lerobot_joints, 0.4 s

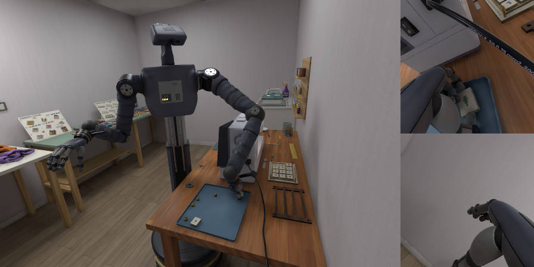R joints -20 17 28 132 23 -50 4, 449 -410 321, 52 -11 -85, 83 -17 53, 96, tips 15 -12 123, 21 106 124, 4 106 125, -13 107 122, -28 104 102. L joints 54 35 -112 74 -98 79 33, 333 309 5, 4 14 -99, 96 -29 0, 26, tips 16 -18 106, 16 -75 107, 7 -43 74, -10 -40 66, -22 -39 60. Torso joints 839. Base. Camera 1184 30 644, -95 10 -30, 13 99 -7
{"right_j1.pos": -19.6, "right_j2.pos": 17.5, "right_j3.pos": 27.9, "right_j4.pos": 131.8, "right_j5.pos": 23.5, "right_j6.pos": -49.7, "right_j7.pos": 3.6, "right_grip.pos": 100, "right_thumb_x.pos": 15.0, "right_thumb_y.pos": -12.1, "right_thumb_z.pos": 123.0, "right_index_x.pos": 21.1, "right_index_y.pos": 105.7, "right_index_z.pos": 124.2, "right_middle_x.pos": 4.0, "right_middle_y.pos": 106.4, "right_middle_z.pos": 125.3, "right_ring_x.pos": -12.5, "right_ring_y.pos": 106.8, "right_ring_z.pos": 121.6, "right_little_x.pos": -28.2, "right_little_y.pos": 104.4, "right_little_z.pos": 102.2, "left_j1.pos": 53.5, "left_j2.pos": 35.1, "left_j3.pos": -111.8, "left_j4.pos": 74.2, "left_j5.pos": -98.4, "left_j6.pos": 78.5, "left_j7.pos": 33.4, "left_grip.pos": 27, "left_thumb_x.pos": 16.3, "left_thumb_y.pos": -18.5, "left_thumb_z.pos": 106.4, "left_index_x.pos": 16.3, "left_index_y.pos": -75.4, "left_index_z.pos": 107.2, "left_middle_x.pos": 6.6, "left_middle_y.pos": -43.1, "left_middle_z.pos": 74.1, "left_ring_x.pos": -10.2, "left_ring_y.pos": -39.9, "left_ring_z.pos": 66.3, "left_little_x.pos": -21.7, "left_little_y.pos": -38.6, "left_little_z.pos": 59.9, "t1.pos": 839.2, "forward.pos": 0.0, "left.pos": 0.0, "turn_left.pos": 0.0}

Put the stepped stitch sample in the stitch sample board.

{"right_j1.pos": -19.6, "right_j2.pos": 17.4, "right_j3.pos": 27.9, "right_j4.pos": 131.9, "right_j5.pos": 23.5, "right_j6.pos": -49.7, "right_j7.pos": 3.6, "right_grip.pos": 100, "right_thumb_x.pos": 14.9, "right_thumb_y.pos": -12.0, "right_thumb_z.pos": 123.1, "right_index_x.pos": 21.1, "right_index_y.pos": 105.6, "right_index_z.pos": 124.3, "right_middle_x.pos": 3.9, "right_middle_y.pos": 106.3, "right_middle_z.pos": 125.3, "right_ring_x.pos": -12.6, "right_ring_y.pos": 106.7, "right_ring_z.pos": 121.6, "right_little_x.pos": -28.2, "right_little_y.pos": 104.3, "right_little_z.pos": 102.2, "left_j1.pos": 54.1, "left_j2.pos": 35.7, "left_j3.pos": -111.8, "left_j4.pos": 75.6, "left_j5.pos": -98.4, "left_j6.pos": 79.0, "left_j7.pos": 33.9, "left_grip.pos": 9, "left_thumb_x.pos": 16.6, "left_thumb_y.pos": -26.1, "left_thumb_z.pos": 104.7, "left_index_x.pos": 17.6, "left_index_y.pos": -67.6, "left_index_z.pos": 104.6, "left_middle_x.pos": 6.6, "left_middle_y.pos": -43.1, "left_middle_z.pos": 71.1, "left_ring_x.pos": -10.2, "left_ring_y.pos": -39.9, "left_ring_z.pos": 63.3, "left_little_x.pos": -20.7, "left_little_y.pos": -39.6, "left_little_z.pos": 56.9, "t1.pos": 839.3, "forward.pos": 0.0, "left.pos": 0.1, "turn_left.pos": 0.0}
